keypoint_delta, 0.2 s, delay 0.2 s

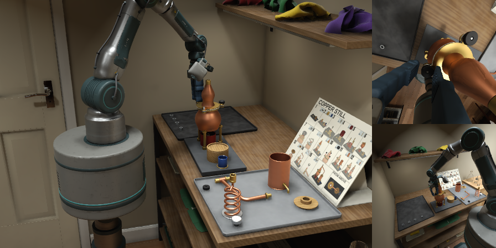R 49 596 1860, 5 99 -16, 31 -17 -94, 34. Base. Camera 825, -1 36 93, 100 2 0

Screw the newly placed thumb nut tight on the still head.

R496500503508498482521503526 B500500500
